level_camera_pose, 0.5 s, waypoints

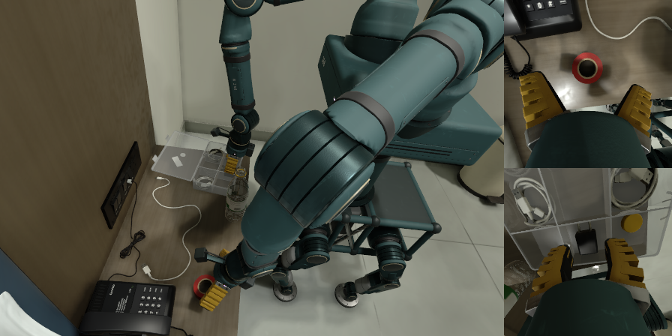R 20 731 741, -13 99 3, 18 0 98, 48. L -3 713 311, -41 91 12, 29 0 96, 87. Camera 788, 9 71 70, 99 -12 0
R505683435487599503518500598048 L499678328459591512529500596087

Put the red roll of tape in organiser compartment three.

R505668440486599502517500598046 L495687329459590512529500596087
